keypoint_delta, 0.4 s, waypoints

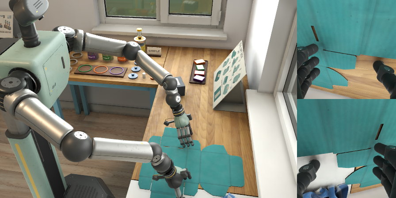R 123 1085 795, 44 89 12, 10 -18 98, 91, tips 0 -55 145, 23 54 147, 0 54 147, -23 54 147. L 179 1085 1108, 36 89 -27, 26 19 95, 92, tips 0 55 145, 23 -54 146, 0 -54 146, -23 -54 147. Base. Camera 1913, -2 60 80, 100 3 0

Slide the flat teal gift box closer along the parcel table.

R481501506496504500498498508t500499500i500500500m500500500r500500500 L482501508500503501496500494t500500500i500500500m500500500r500500500 B500500500
